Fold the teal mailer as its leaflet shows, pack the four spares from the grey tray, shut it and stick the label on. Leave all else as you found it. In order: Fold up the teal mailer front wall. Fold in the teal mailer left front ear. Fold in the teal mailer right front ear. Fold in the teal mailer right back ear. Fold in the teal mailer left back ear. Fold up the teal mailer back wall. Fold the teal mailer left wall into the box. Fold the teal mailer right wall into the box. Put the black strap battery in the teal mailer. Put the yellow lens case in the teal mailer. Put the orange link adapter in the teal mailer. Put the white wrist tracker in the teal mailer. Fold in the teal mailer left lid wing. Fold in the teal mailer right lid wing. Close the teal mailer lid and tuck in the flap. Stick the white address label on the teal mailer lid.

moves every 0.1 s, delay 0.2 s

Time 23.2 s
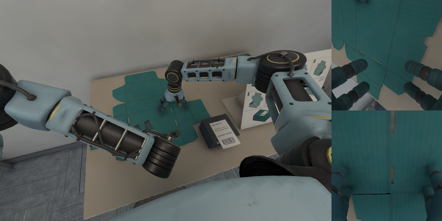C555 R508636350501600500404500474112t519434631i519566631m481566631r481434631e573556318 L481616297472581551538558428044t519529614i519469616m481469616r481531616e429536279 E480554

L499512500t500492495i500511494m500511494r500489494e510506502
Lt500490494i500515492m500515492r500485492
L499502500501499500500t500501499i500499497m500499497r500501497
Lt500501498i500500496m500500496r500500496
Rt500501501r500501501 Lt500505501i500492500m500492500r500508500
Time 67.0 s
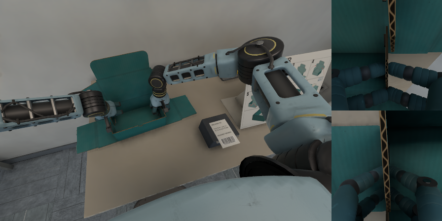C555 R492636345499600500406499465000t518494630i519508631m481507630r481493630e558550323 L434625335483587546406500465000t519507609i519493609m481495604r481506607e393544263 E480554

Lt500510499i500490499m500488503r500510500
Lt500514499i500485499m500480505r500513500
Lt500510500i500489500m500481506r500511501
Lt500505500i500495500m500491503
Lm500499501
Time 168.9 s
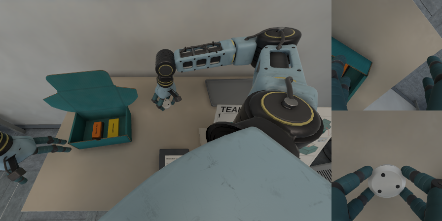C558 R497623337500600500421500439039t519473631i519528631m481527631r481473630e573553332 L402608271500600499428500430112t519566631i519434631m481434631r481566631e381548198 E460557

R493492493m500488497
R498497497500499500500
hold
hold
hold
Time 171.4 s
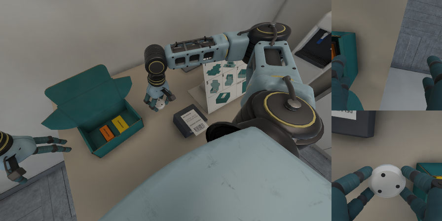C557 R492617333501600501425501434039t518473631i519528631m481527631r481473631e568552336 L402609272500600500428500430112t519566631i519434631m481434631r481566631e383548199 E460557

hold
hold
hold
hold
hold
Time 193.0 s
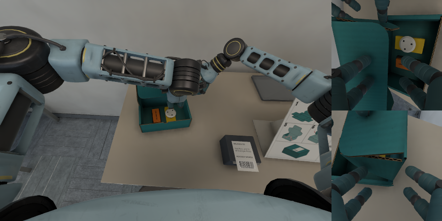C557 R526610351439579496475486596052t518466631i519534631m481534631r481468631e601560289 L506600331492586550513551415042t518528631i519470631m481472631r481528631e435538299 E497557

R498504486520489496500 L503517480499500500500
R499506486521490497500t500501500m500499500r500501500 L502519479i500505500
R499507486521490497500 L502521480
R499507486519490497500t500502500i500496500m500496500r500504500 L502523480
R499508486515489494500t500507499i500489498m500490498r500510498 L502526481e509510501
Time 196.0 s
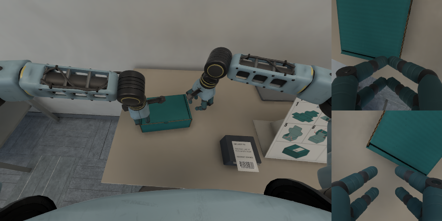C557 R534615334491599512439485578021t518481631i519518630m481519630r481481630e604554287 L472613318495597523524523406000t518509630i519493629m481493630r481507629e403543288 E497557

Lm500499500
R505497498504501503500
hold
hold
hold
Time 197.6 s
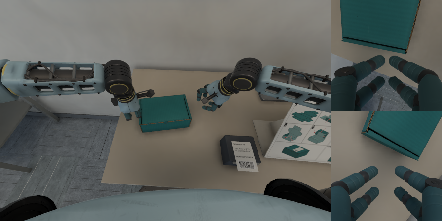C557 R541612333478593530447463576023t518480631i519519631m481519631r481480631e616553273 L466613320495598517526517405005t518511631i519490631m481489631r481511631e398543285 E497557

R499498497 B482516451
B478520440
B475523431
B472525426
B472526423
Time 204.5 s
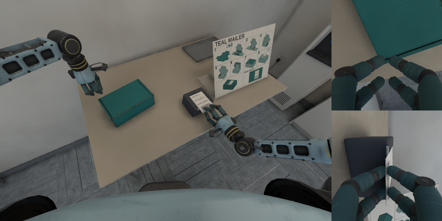C557 R551632336454514588494401512000t518493632i519508632m481508632r481493631e619566262 L420612348500600500528500404005t518511631i519490631m481489631r481511631e390546278 E497557

Ri500485492
R500497498m500486493
R500492497
R501486496499500499500
R503479493497500499500
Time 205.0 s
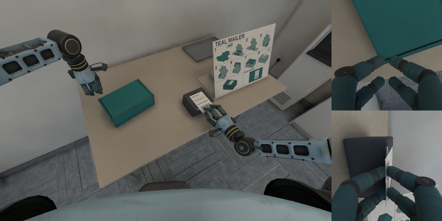C557 R551632336454514588494401512000t518494630i519506631m481506630r481494630e619566262 L420612348500600500528500404005t518511631i519490631m481489631r481511631e390546278 E497557

R505472491495501498500 L500499498
R505465491494500497500
R503468492494500497500
R501478495
R500490497
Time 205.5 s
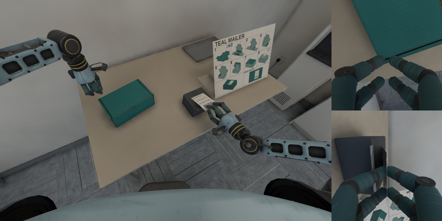C557 R552624334455519587491402517000t518495630i519506631m481506630r481494630e623560255 L420612348500600500528500404005t518511631i519490631m481489631r481511631e390546278 E497557

hold
hold
hold
R492486500501499500500
R483474502
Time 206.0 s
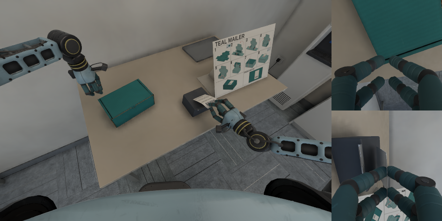C557 R553618333455523586490403521000t518495630i519506631m481506630r481494630e624556250 L420612348500600500528500404005t518511631i519490631m481489631r481511631e390546278 E497557

R467468505500498500500
R454472507500497500500
R442481509500496500500e487511543
R436490510500496500500
R434496510500496499500
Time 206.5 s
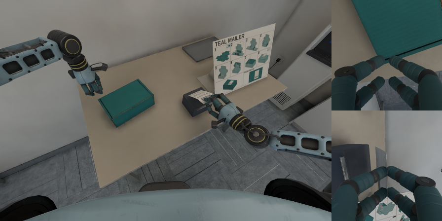C557 R544610335453523586489403520000t518495630i519506631m481506630r481494630e624557252 L420612348500600500528500404005t518511631i519490631m481489631r481511631e390546279 E497557

R433499510500496499500
R433499510499495499500e460516557
R433499510499496500500e456514554
R433499510499496500500e452512550
R433499510500496500500e448511545
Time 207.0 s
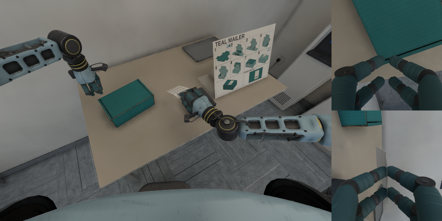C557 R517608339449523583488403520000t518495630i519506631m481506630r481494630e613564275 L420612348500600500528500404005t518511631i519490631m481489631r481511631e390546278 E497557

R434499510500496500500e446510539
R434498511500496500500e445508534
R434498511500496500500e444509528
R434499511500496500500e442507524
R434500510500496500500e442506519
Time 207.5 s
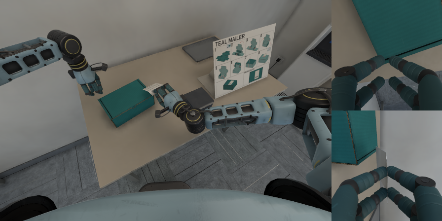C557 R489608344444524580486403519000t518495630i519506631m481506630r481494630e592568294 L420612348500600500528500404005t518511631i519490631m481489631r481511631e390545278 E497557

R437502510499496500500t500508496i500485492m500486492r500512494e442506514
R448508507e452509507
R463513505e463511502
R480512502e478509499
Re490505499
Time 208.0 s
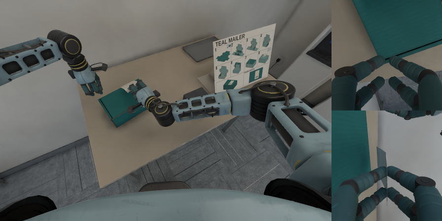C557 R463609348440524576485403519000t518495630i519506631m481506630r481494630e568571301 L420612348500600500528500404005t518511631i519490631m481489631r481511631e390545278 E497557

hold
hold
hold
hold
hold
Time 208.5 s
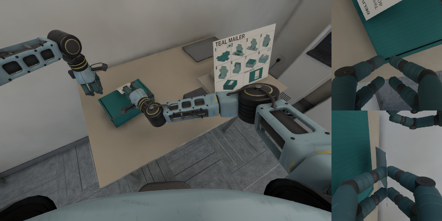C557 R457612349440525576485403519000t518495630i519506630m481506630r481494630e563574301 L420612348500600500528500404005t518511631i519490631m481489631r481511631e390545278 E497557

R502500499
R503500499
hold
hold
hold
hold
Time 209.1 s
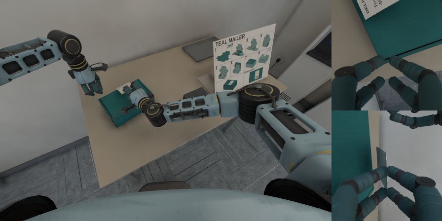C557 R458612349440525576485403519000t518495630i519506630m481506630r481494630e563574301 L420612348500600500528500404005t518511631i519490631m481489631r481511631e390545278 E497557

R502507499t501513493i500477486m500478487r500521488 L518502512
R503513498t501519489i500470479m500471480r500528482 L535504524
R504518498499500499500i500469478m500470479r500528481 L550507535
R504517498497500498500t500519489 L554509537
R504514497493500494500e496493503 L553513534
R503510497489500491500 L548519527
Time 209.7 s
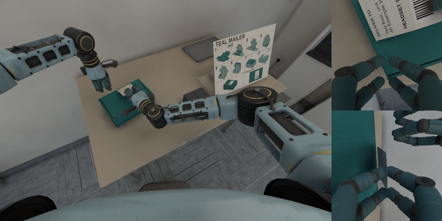C557 R458616349440525576484403520000t519495630i519505630m481505630r481495630e563576300 L431614356500600499528499404005t518511631i519490631m481489631r481511631e398547285 E497557

R501506497485500488500 L535524515
R500504498484500487500 L522527504
R499501498487500490500 L510523497
R500500498 L504518496
L501513497
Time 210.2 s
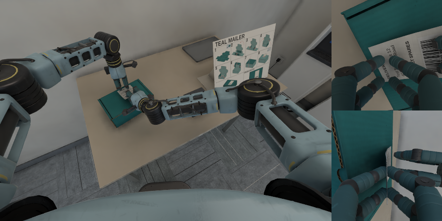C557 R459621348445546570472411536000t518495630i519505630m481505630r481495630e561570302 L446623364500600499528499404005t518511631i519490631m481489631r481511631e416553295 E497557

R501499499t500514493i500476485m500477486r500522487 L501509498
R501496500499500499500t500505498i500491496m500492496r500508496 Li500499500
R500494501497500498500t500499500i500501500m500501500r500499500
Rt500497500i500503500m500503500r500497500 Lm500499501
R500496500t500495500i500505500m500505500r500495500 Li500498501
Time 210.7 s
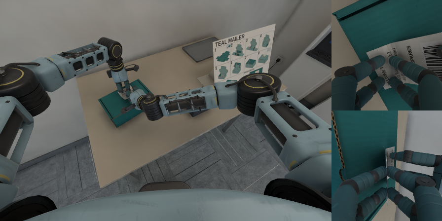C557 R459621349447551568468414540000t518494630i519506631m481506630r481494630e560567304 L447626364500600500528500404005t518511631i519490631m481490630r481511631e416555295 E497557

Rt500482500i500518500m500517500r500482500
Rt500472500i500528501m500528501r500466499 Lm500498501
Rt500463498i500531500m500531500r500457496 Li500497501
Rt500465495m500523500r500462495
Rt500474495r500472494 Lm500498502
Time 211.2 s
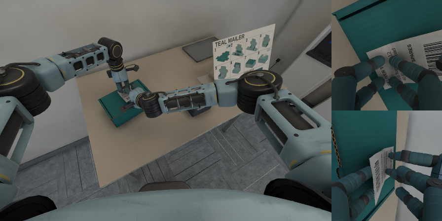C557 R458620349447553567467415542040t518470631i519527632m481526631r481470631e559565304 L447626364499600500528501404005t518511631i519490631m481490630r481511631e417555296 E497557

Rt500480496m500507500r500478495 Lm500497502
Rm500506500
Rr500482496 L500506499
Rt500485498i500501500m500506500r500483497 Lt501501500m500496502
Rt501486499r500483498 Li500497502m500495503
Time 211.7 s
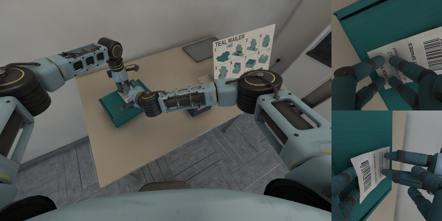C557 R458618350447552567468414541074t518453629i519543631m481542631r481453629e559565305 L447626364500600500528500404005t518511631i519490631m481491630r481511631e417555296 E497557

R505504493497500497500m500505499r500484498 Li500496502
R508504490496500496500t501487499m500505499r500485498
R511503486495500495500t500488499r500485498e507490502 Lm500494503
R513503484494500495500t500489499m500502500r500486499e508489502 Le503500502
R514503484494500495500t500495500m500499500r500494500e509489502 Lt499499500m500493503r500500501
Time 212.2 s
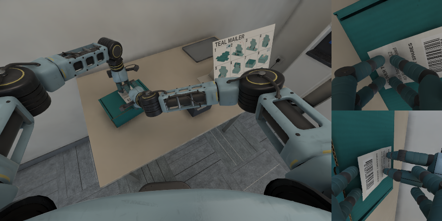C557 R459618348448554566467416543076t519451630i519544631m481547631r481451630e559564305 L447626365500600501528501404006t519512631i519490631m481491631r481511631e417555296 E497557

R515503483494500496500t500506501i500493500m500491501r500508501e510491501
R512501486496500497500t500519501i500483499m500481500r500516499 Li500495502
Rt500526499i500472496m500470497r500529497 Lm500492503
Rt500501500i500507500m500504500r500497500
hold
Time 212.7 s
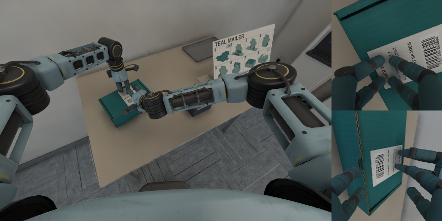C557 R464619342451561562462421548058t519459631i519533631m481536631r481463631e563560306 L446626365499600501528501404005t518511631i519489631m481490631r481511631e417554296 E497557

Li500495501m500492503
Lm500491503r500501500
hold
R499500501r500499500
R498501501 Lm500490503
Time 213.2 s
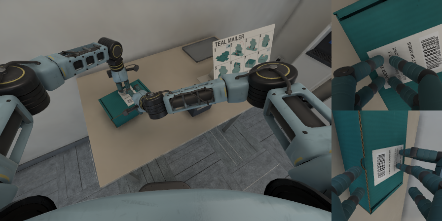C557 R464619342451562562462421548070t519456631i519543631m481543631r481457631e563560306 L446626365499600501528501404006t518511631i519488631m481490631r481511631e417554296 E497557

hold
Li500496502
hold
Lm500489503
Li500497502
R500500501
R503496505497500498500t500511500i500489500m500490500r500511500 L500504499r500502500
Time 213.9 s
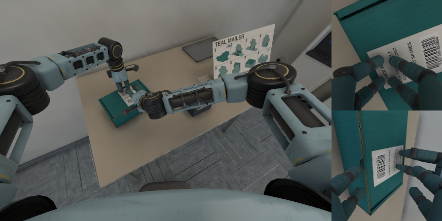C557 R464619342451562562462421548071t519456631i519544631m481543631r481456631e563560306 L446626365500600501528501404006t518511631i519488631m481490631r481511631e417554296 E497557

R508490512492500494500t500506500i500490500m500491500r500509500 L499502498
R514486522487500490500i500496500m500497500r500503500 L499498498
R519486532485500488500t500504500i500496500m500496500r500504500 L499494499m500491503r500499500
R521489540485500488500t500510499i500487498m500486498r500514498 L499492499499504500500t500513500i500484500m500481501r500511500
R523493546486500490500t500503500i500497500m500497500r500504500 L500492498500511500500t500514500i500485499m500481499r500513500
R526497549487500491500t500507499i500489498m500489498r500511498 L501495497500518501500i500491499m500494498
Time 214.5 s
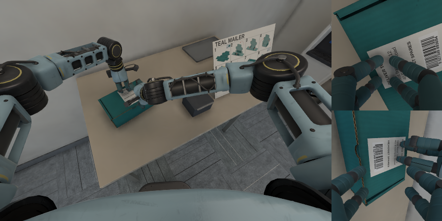C557 R468616347457572554455431557056t519464631i519536631m481537631r481463631e563552306 L446626364500600500528500404008t518511631i519487632m481483633r481512631e416553295 E497557

R528499551489500492500t500498500i500504500m500504500r500496500 L501497497500522501500m500503498
R530498551490500492500i500504500 L501499497500523501500
R532496549492500493500i500506501r500494501 L501499497500523501500
R534495548493500494500 L501499497500523501500m500502500
R536494548494500495500 L502499497500523501500
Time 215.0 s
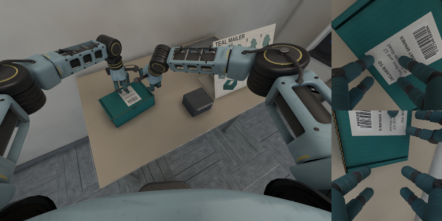C557 R479615368468586540447449568045t519469631i519530630m481530631r481470630e560550306 L446624363499600500505500400034t518525631i519474632m481473631r481525631e415553295 E497557

R530495538496500496500 L503499497500523500500
R519497522 L502499497500522500500
R509498508 L501499497500522501500
L501499497500522501500e502497500
L502499497500523501500
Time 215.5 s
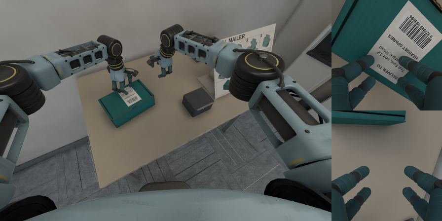C557 R491613385474591531443459572049t519468631i519533631m481533631r481467631e550553305 L447624363499600501473500404034t518525631i519474632m481475631r481525631e415553294 E497557

R501500498500500500500 L502499497500523501500
R501500498 L502499497500523501500
L501499497501523501500
L501499497501523500500
R501499498 L501499497500523500500
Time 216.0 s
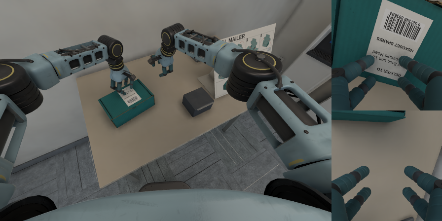C557 R492613386475591532443459572049t519468631i519533631m481533631r481467631e549553305 L447624362498600501443500418034t518525631i519474632m481475631r481525631e414552294 E497557

L502501496500518500500
L504504495500511501500
L505508494
L504510495
L502509497
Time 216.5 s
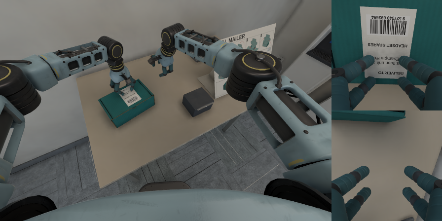C557 R492613386475591532443460572049t519468631i519533631m481533631r481467631e549553305 L448624361498600503422500437034t518525631i519474632m481475631r481525631e413552294 E497557

hold
L500502498
L500498498
L506496491
L517496478e494493498
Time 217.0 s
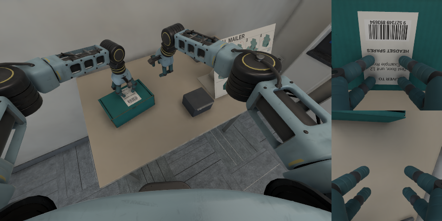C557 R492613386475591532443459572049t519468631i519533631m481533631r481467631e549553306 L449626361498600503422500438034t518525631i519475631m481475631r481525631e413554294 E497557

L521499472500500500500
L516504478
L508507489
hold
L501502498
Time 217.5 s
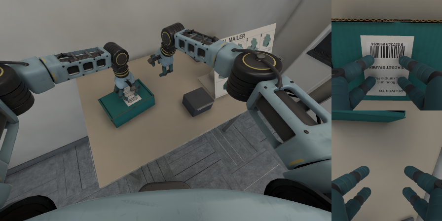C557 R492612386475591532443460572049t519468631i519533631m481533631r481467631e549553305 L454626354497600503421500438034t518525631i519474631m481475631r481525631e410551293 E497557

L501498498
L504496493
L511496485
L513499482
L510504486
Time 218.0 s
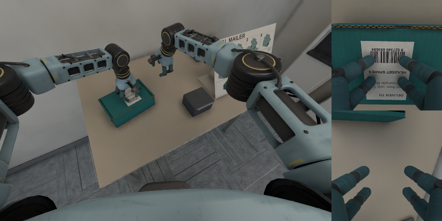C557 R492613386475591531443460572049t519468631i519533631m481533631r481467631e549553305 L455626353498600503422500438034t518525631i519475631m481475631r481525631e410551292 E497557

L505506493
L502506497
L501502498
L501498498
L497486497t501507500i500493500m500494500r500507500
